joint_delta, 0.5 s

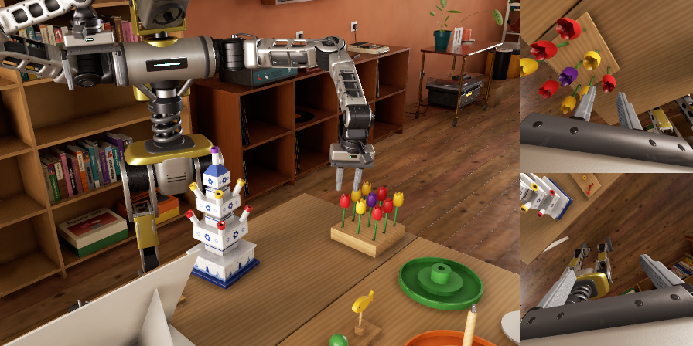R joints 129 59 -81 131 -45 106 -99, 240 -200 1237, 0 0 -100, 0 -100 0, 110. L joints 96 58 -120 77 102 -74 -4, 452 408 926, -14 -1 -99, -34 -94 6, 36. Torso joints 486. Base. Camera 1525 -210 1505, -87 29 -40, 33 94 -3

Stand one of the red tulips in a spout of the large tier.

L472488502487497524501500
